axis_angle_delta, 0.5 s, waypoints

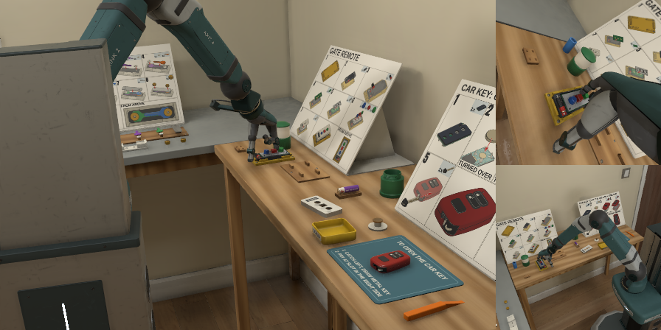R 466 -445 33, 0 0 -100, 66 -76 0, 70, tips 15 -12 123, 16 103 124, 7 43 74. Base. Camera -1026 -207 514, 94 -12 -32, -15 -99 -7

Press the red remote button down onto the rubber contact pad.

position: 0.0 0.0 0.0; rotation: 0.21 0.41 -0.88 0.1; gripper: 6.6; thumb: 0.0 0.0 0.0; index: 0.0 -0.9 0.2; middle: 0.0 0.0 0.0
base: 0.0 0.0 0.0
